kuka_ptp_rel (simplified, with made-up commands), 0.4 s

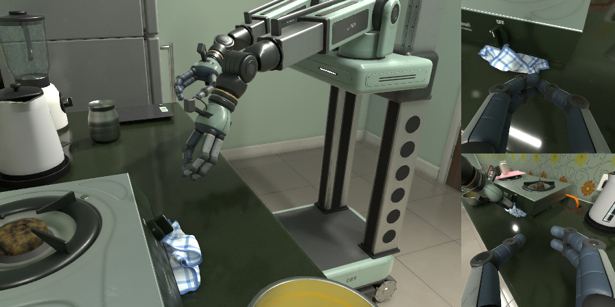R joints -26 77 49 63 -23 20, 613 198 186, 62 69 -37, 74 -67 1, 39, tips 0 -29 146, 12 28 146, -12 28 146. L joints 26 82 154 0 -44 78, 694 486 106, 55 27 -79, 28 -95 -13, 0, tips 0 7 145, 12 -7 147, -12 -7 146. Torso joints 692. Camera 861 1181 462, -32 -86 -41, -94 35 0

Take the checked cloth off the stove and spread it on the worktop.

R: GRIP(39.8)
L: PTP_REL {A1 2.24, A2 -1.05, A3 12.5, A4 3.63, A5 2.45, A6 -4.85}
L: GRIP(79.5)
L: SET_thumb({thumb_x 0.0, thumb_y 27.5, thumb_z -2.4})
L: SET_index({index_x 0.0, index_y -27.4, index_z -2.8})
L: SET_middle({middle_x 0.0, middle_y -27.4, middle_z -2.8})
